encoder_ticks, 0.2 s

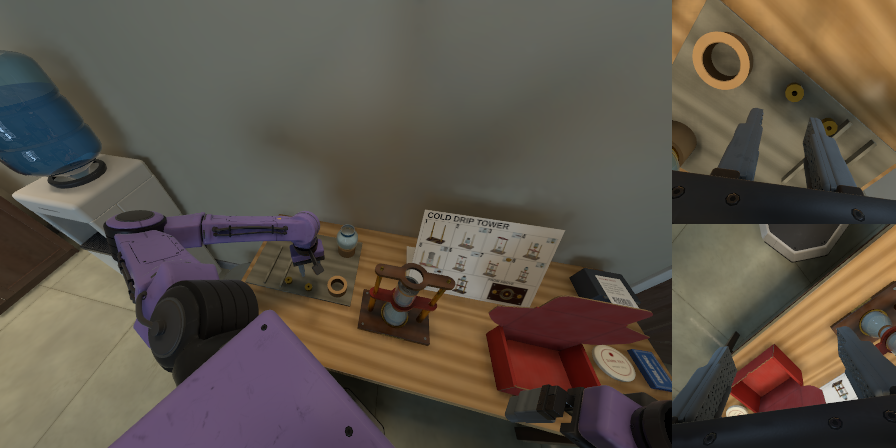R joints 151 57 62 142 -20 -100 105, 280 -159 414, 0 0 -100, 0 100 0, 94. L joints 127 102 29 129 -85 -90 118, 331 379 142, 0 -1 -100, -85 52 0, 39. Torso joints 819. Base. Head 43 48. Camera 107 54 793, 49 46 -74, 68 -73 0
3766,2698,2752,3666,1817,909,3247,94,3491,3213,2377,3510,1082,1023,3392,39,819,0,0,2048,2537,2593

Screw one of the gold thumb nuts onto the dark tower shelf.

3765,2698,2751,3665,1816,909,3246,94,3485,3141,2240,3445,971,1220,3376,39,819,0,0,2048,2537,2593
